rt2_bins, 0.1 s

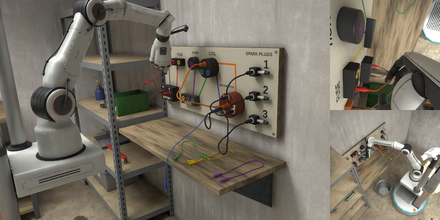R 731 368 1143, 37 87 -34, -24 -26 -93, 16, tips 24 40 155, 24 93 157, 9 61 105, -14 57 93, -30 55 83. Base. Camera -118 -1049 1315, 49 83 -26, 85 -52 -7

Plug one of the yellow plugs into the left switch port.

0 114 128 127 130 136 117 225 128 128 128 128 128 128 128 128 128 128 128 129 128 128 128 128 128 128
